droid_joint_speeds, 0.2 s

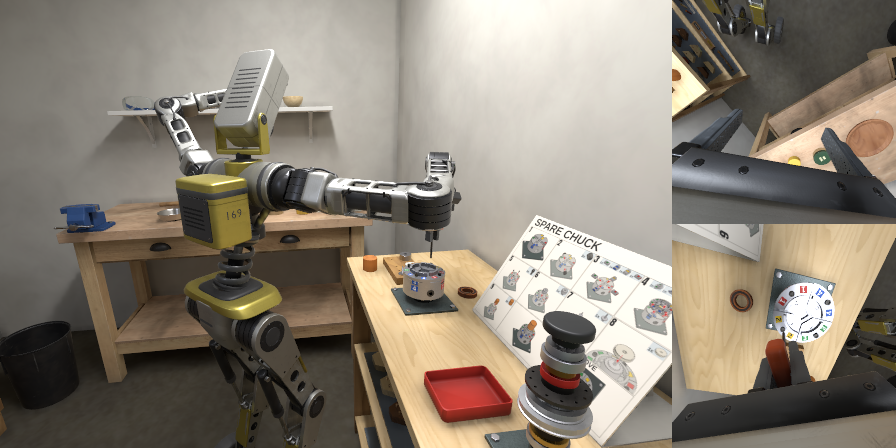R joints 63 85 -53 110 93 -99 -46, 358 -416 184, 0 3 -100, -94 33 1, 15. L joints -3 132 29 102 137 -100 29, 331 316 410, 0 0 -100, 0 100 0, 110. Torso joints 436. Base. Camera -552 -799 509, 74 60 -28, 62 -78 -3

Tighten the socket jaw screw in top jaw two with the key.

[-0.02, -0.07, 0.09, -0.06, 0.00, -0.14, -2.14, 1.00, 0.00, 0.00, 0.00, 0.00, 0.00, 0.00, 0.00, 0.00, 0.000, 0.000, 0.000, 0.00]
